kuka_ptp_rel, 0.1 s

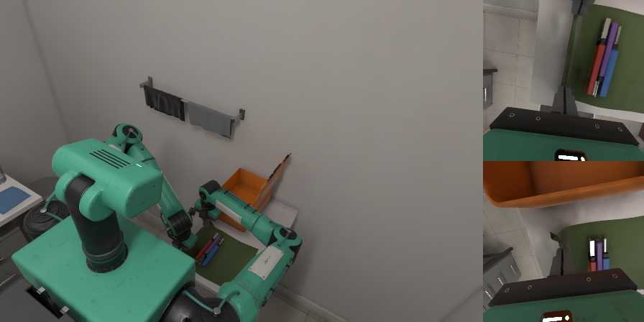R joints 73 8 -90 84 74 -82 76, 557 87 57, 0 7 -100, 1 -100 -7, 2. L joints 95 22 -123 128 -117 71 -68, 406 86 59, 20 7 -98, 1 -100 -7, 3. Torso joints 654. Base. Camera -138 -368 1063, 72 33 -61, 49 -87 10

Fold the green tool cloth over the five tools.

R: PTP_REL {A1 -0.05, A2 0.86, A3 0.40, A4 0.87, A5 0.15, A6 0.28, A7 -0.13}
R: GRIP(0.0)
L: PTP_REL {A1 0.27, A2 -1.04, A3 0.35, A4 -0.38, A5 0.96, A6 0.90, A7 0.18}
L: GRIP(2.6)
